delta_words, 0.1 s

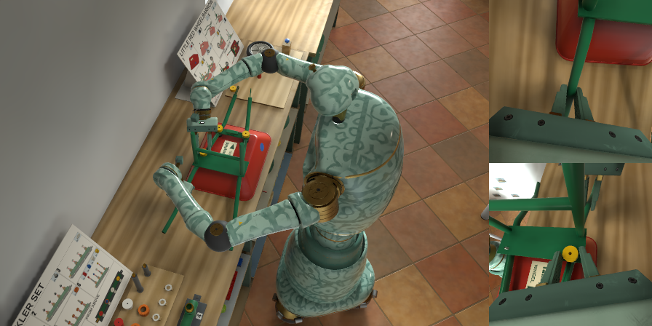R -151 1434 1118, 2 75 -66, -100 1 -2, 33. L -218 1494 967, 14 94 31, 90 0 -43, 15. Base. Camera 2391, 0 80 59, 100 0 0

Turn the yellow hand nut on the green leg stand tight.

R right 1 near 1 ccw 4 close 33 L right 0 tipaway 0 close 15 B500500500
